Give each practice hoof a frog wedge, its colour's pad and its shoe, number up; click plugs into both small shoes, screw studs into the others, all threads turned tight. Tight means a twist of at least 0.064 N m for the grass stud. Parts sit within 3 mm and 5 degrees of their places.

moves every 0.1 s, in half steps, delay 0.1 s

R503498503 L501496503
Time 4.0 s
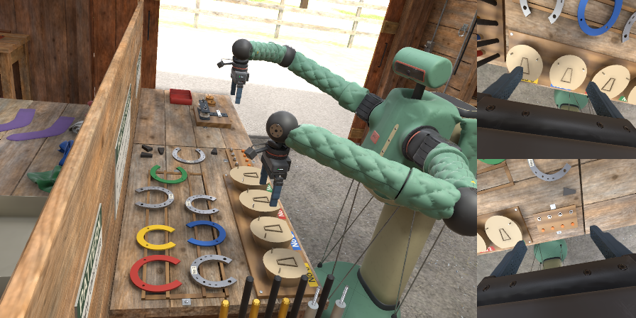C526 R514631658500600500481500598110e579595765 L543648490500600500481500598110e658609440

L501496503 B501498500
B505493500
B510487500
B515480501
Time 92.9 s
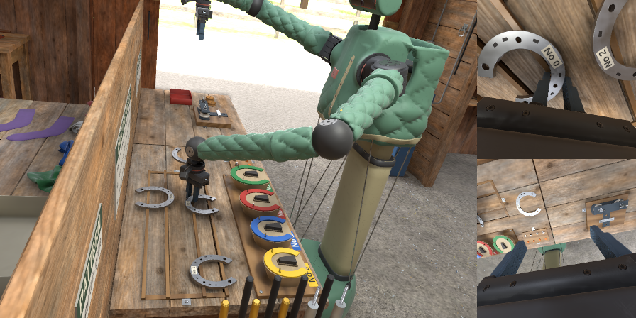C526 R465578700500600500480500598110e530542808 L484705557500600500419500559023e584598498

L518442481
L540424454
L567424425
L583432406
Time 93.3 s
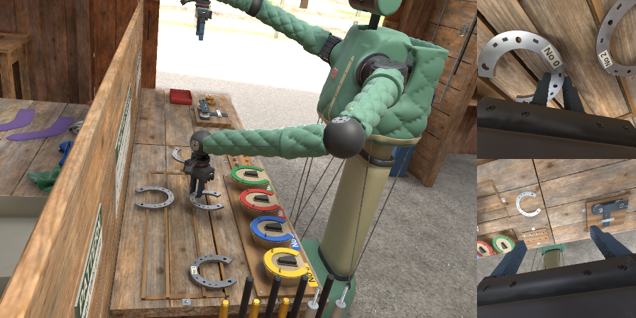C526 R464579700500600500480500598110e530542808 L489695550499600500419499559023e591594493

L586438399e592466453
L586456399e591474461
L587466397e593482466
L590482394e598488470
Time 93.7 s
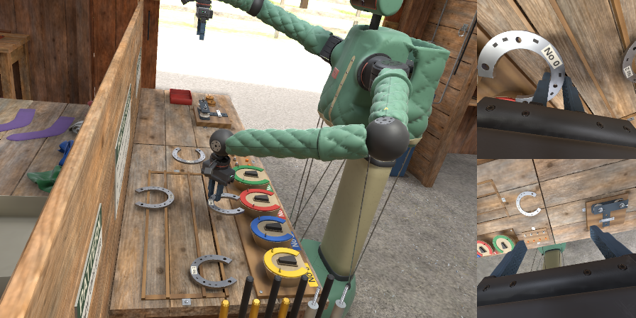C526 R465578700500600500480500598110e530542808 L504684532499600500419499559023e614586481

L589488396e589488477
L591492396e592486481
L590492398e588488486
L591494396
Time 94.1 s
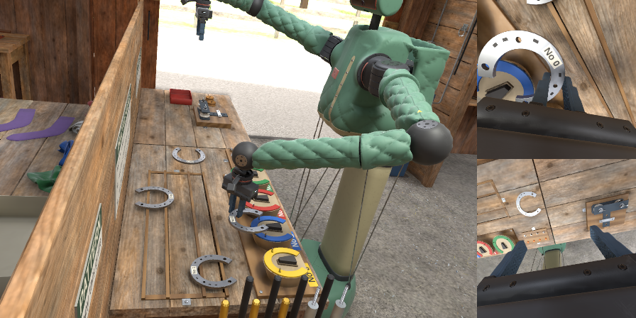C526 R465578700500600500480500598110e530542808 L526683507499600501419499559023e638582475

L591492392
L589494398
L584496402
L567502425
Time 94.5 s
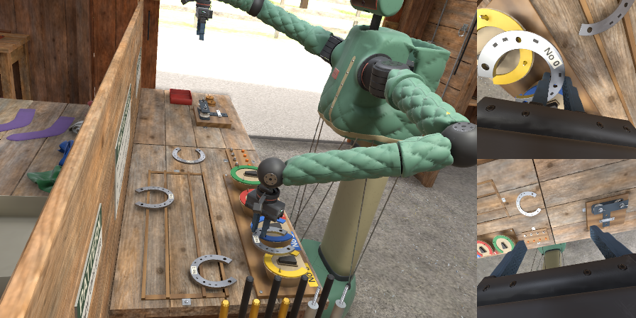C526 R465578700500600500480500598110e530542808 L544682485499600501419499559023e660580474

L543506453499500497500
L522504478
hold
hold
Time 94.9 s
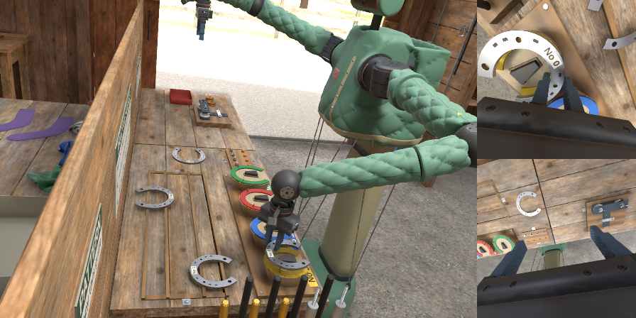C526 R465578700500600500480500598110e530542808 L552684475500600501419500559023e669579474

L501494503
hold
hold
hold
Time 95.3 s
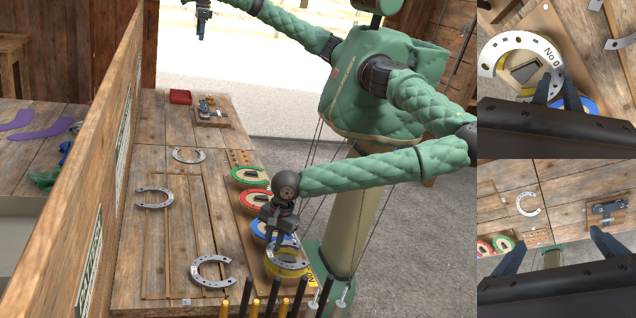C526 R465578700500600500480500598110e530542808 L552684475500600501419500559023e669579474

L500492504
hold
hold
hold
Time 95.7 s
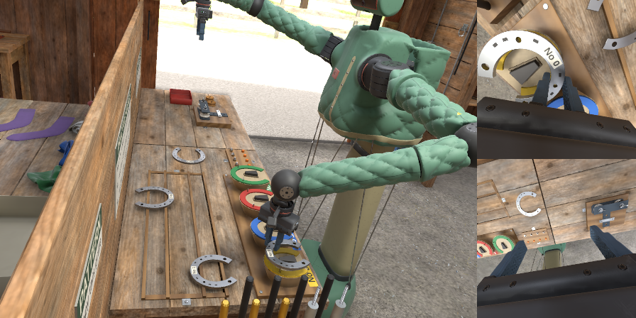C526 R465578700500600500480500598110e530542808 L552684476500600501419500559023e669579474

hold
L504500501
L504508501
L503514503497498501500
L503514503
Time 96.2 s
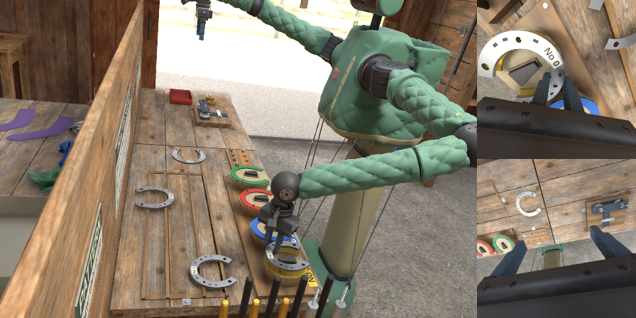C526 R465578700500600500480500598110e530542808 L552686476500600501419500559023e669579474

L501514503498500499500
L501512503
hold
L504496501
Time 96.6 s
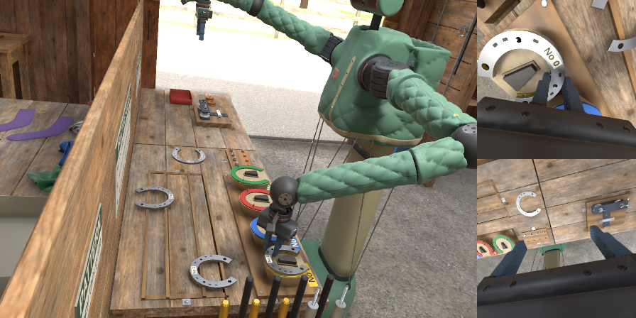C526 R465578700500600500480500598110e530542808 L552690476500600500419500559023e667580474

hold
hold
L502498501500500500510
hold
hold
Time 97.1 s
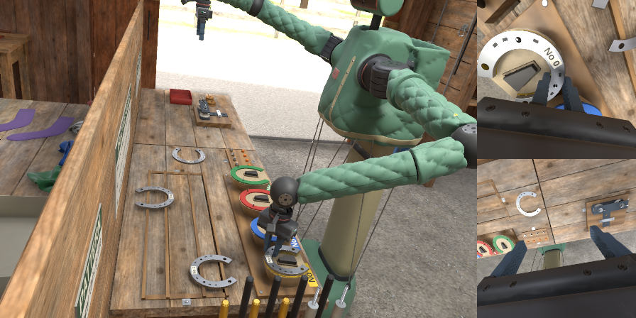C526 R465578700500600500480500598110e530542808 L552690476500600500419500559023e667580474

L501498503
L501492503
L495472502
L482454501
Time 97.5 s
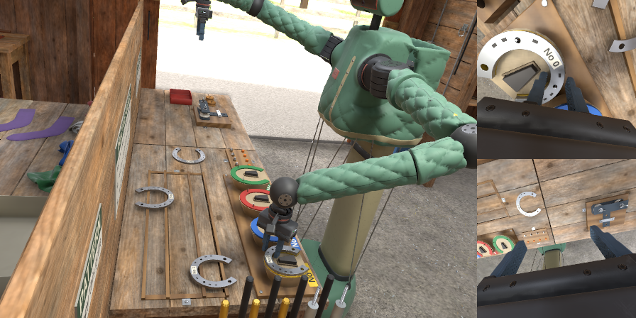C526 R465578700500600500480500598110e530542808 L552690476500600500419500559033e667580474

L446458500
L408476498500500500507e397508498
L383500496
L377516494
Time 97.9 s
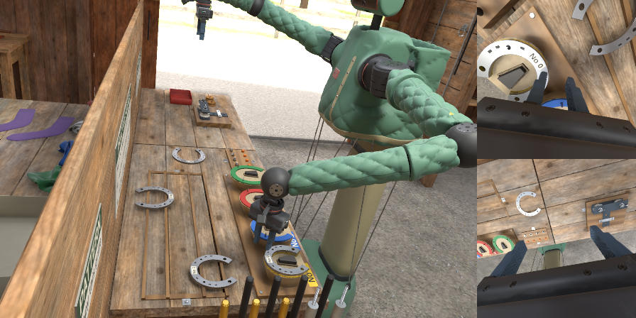C526 R465578700500600500480500598110e530542808 L541683475500600500419500559033e659580474

L382532494
L386536495
L392536495497502501500e365530530
L404534498e374530534
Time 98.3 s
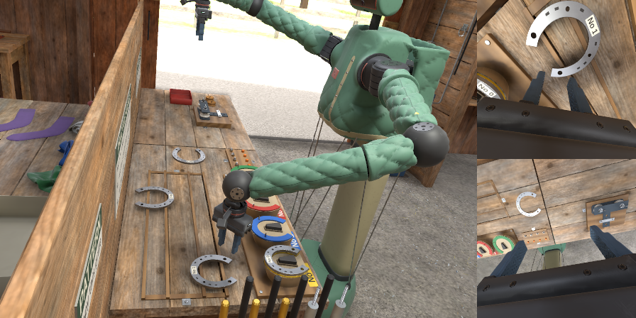C526 R464579700500600500480500598110e530542808 L516690473500600501419500559040e634585476

L425532500e399530532
L455530499e427530527
L483514500
L497502501
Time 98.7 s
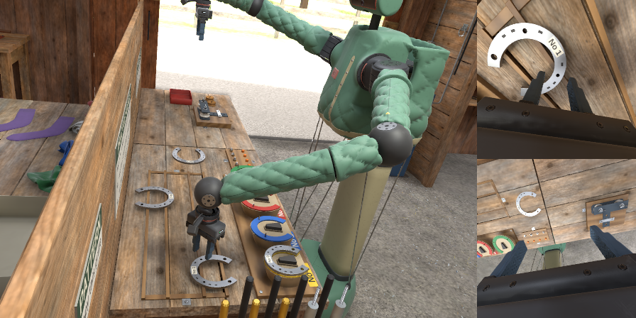C526 R464578700500600500480500598110e530542808 L499697472500600500419500559040e616590481

L504498501
hold
L501500503
L501512503
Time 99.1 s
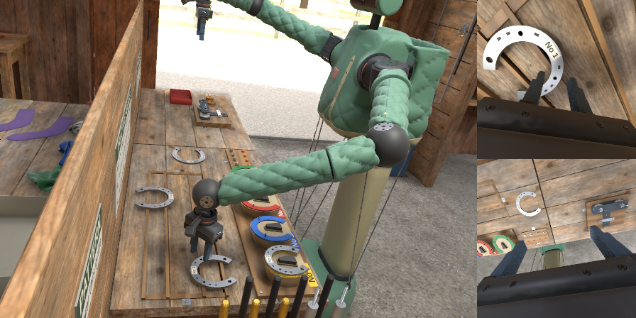C526 R465578700500600500480500598110e530541808 L499698472500600500420500559040e615590481

L502524501
L502528501
L502524501
L502512501
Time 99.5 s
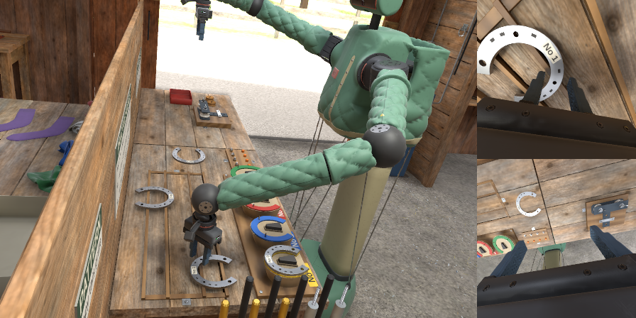C526 R465578700500600500480500598110e530542808 L498703472500600500420500560040e614592482

L504502501
hold
L503496503500500500460
hold
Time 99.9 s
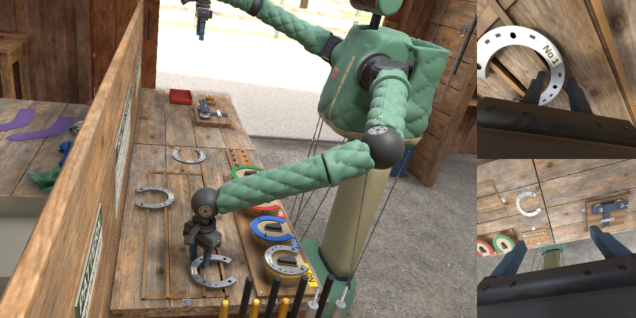C526 R465578700500600500480500598110e530541808 L499705472500600500420500559040e613593482

hold
hold
hold
hold
L505472504
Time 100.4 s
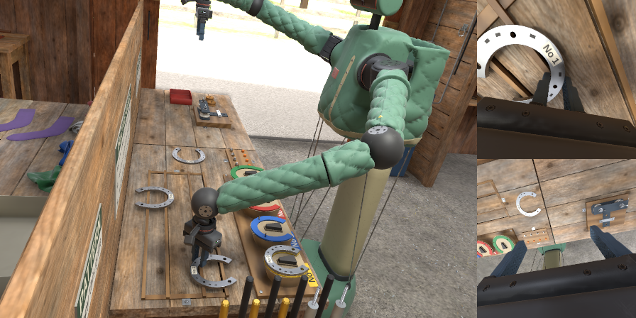C526 R465578700500600500480500598110e530542808 L499705472500600500419500559023e613593482

L511448511
L531426530
L554418554
L569422569
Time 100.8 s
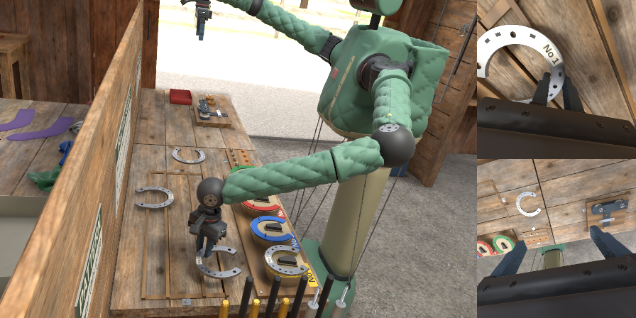C526 R464579700500600500480500598110e530542808 L503696476500600500419500559023e619590480

L577432576e556472484
L582450580501500498500e550480488
L583464583e547486491
L586478586
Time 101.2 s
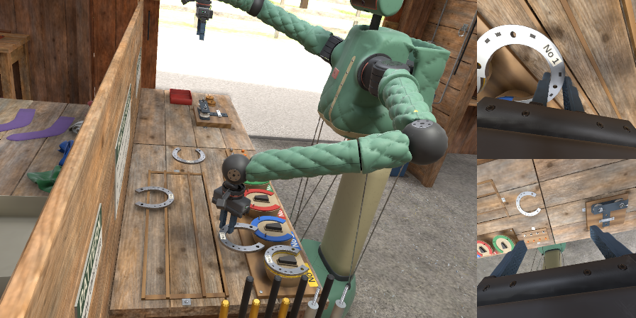C526 R465578700500600500480500598110e530542809 L519684492499600500419499559023e635583476

L586488586
L588492587501500498500
L580494580
L560502561
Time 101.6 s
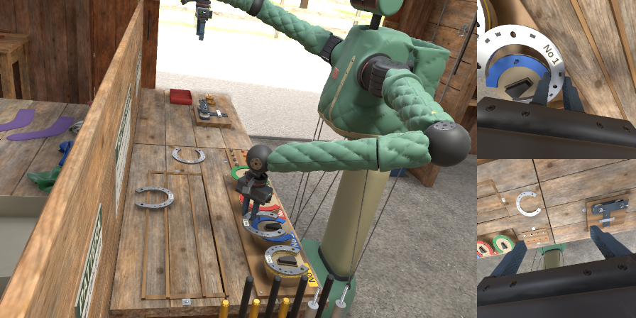C526 R465578700500600500480500598110e530542808 L536682509500600501419499559023e649581474

L538510539
L518508520
hold
hold
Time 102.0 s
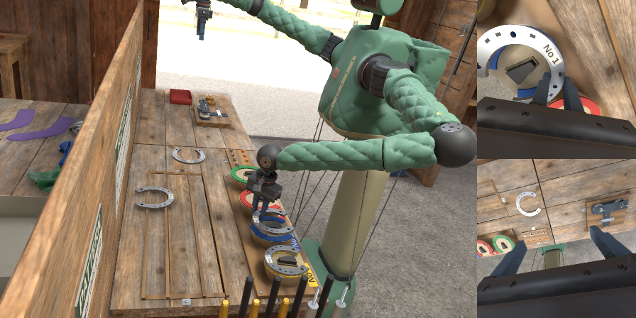C526 R465578700500600500480500598110e530542808 L543684516500600501419499559023e654582474

hold
L506498502
L506504502
L504512501496500499500
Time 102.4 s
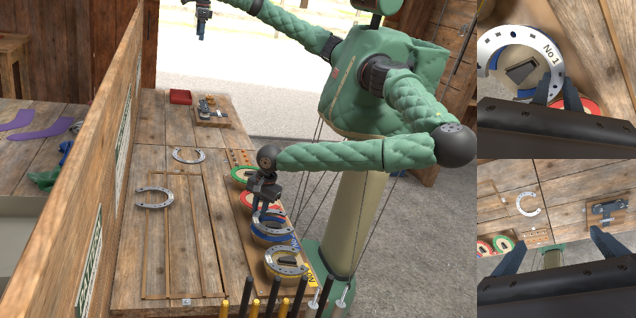C526 R465578700500600500480500598110e530542808 L544685516500600501419499559023e654582474

L501516503
L501516503
L501512503
hold
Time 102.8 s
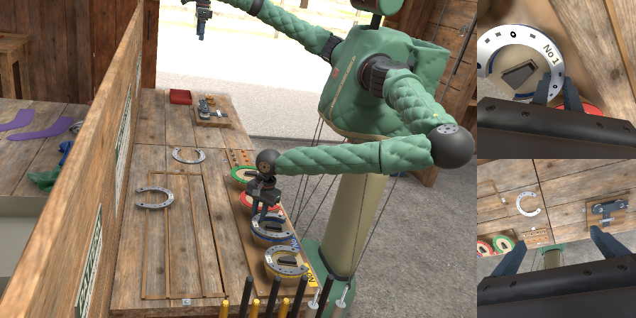C526 R465578700500600500480500598110e530542808 L544689516500600500419500559023e652583474

L503498503
hold
hold
L502496501500500500511
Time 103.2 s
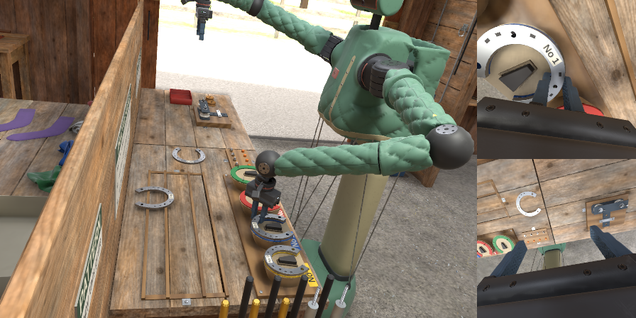C526 R465578700500600500480500598110e530542808 L544690516500600500419500559023e652583474

hold
hold
hold
hold
hold
